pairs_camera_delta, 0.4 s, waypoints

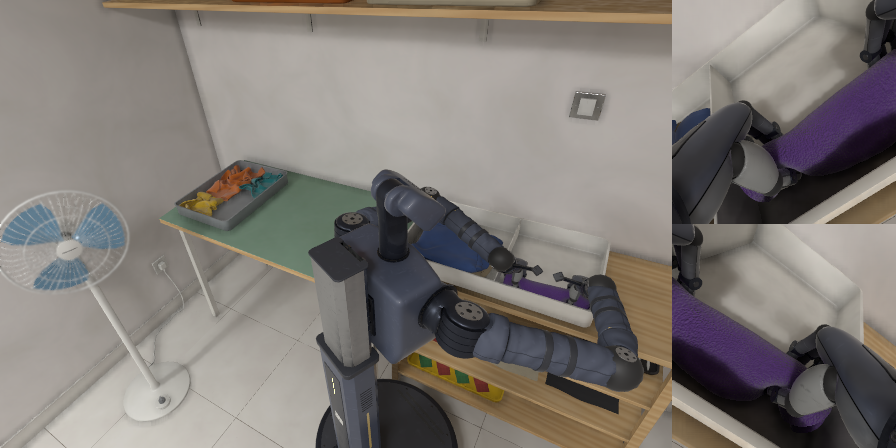R 756 246 1379, -1 72 69, 42 -63 66, 13, tips 17 32 124, 21 60 125, 4 59 125, -12 55 122, -27 56 109. L 624 207 1452, 24 80 55, -61 56 -56, 15, tips 14 -24 126, 21 -55 126, 4 -54 127, -13 -48 122, -28 -49 109. Base. Camera 1880, -9 -79 -60

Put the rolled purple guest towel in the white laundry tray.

R: position x=-3 y=+5 z=-4 rotation rx=-0.7 ry=-0.1 rz=+0.2 grip=-13 thumb thumb_x=-2 thumb_y=+8 thumb_z=-2 index index_x=+0 index_y=-5 index_z=-2 middle middle_x=+0 middle_y=-1 middle_z=+0 ring ring_x=+0 ring_y=-1 ring_z=-1 little little_x=+0 little_y=+0 little_z=+0 | L: position x=-4 y=+5 z=-3 rotation rx=-0.2 ry=-0.3 rz=+0.3 grip=-15 thumb thumb_x=+1 thumb_y=-8 thumb_z=-1 index index_x=-1 index_y=+5 index_z=-2 middle middle_x=+0 middle_y=+2 middle_z=-2 ring ring_x=+0 ring_y=+1 ring_z=-1 little little_x=+0 little_y=+0 little_z=+0 | base forward=+0 left=+0 turn_left=+0.0
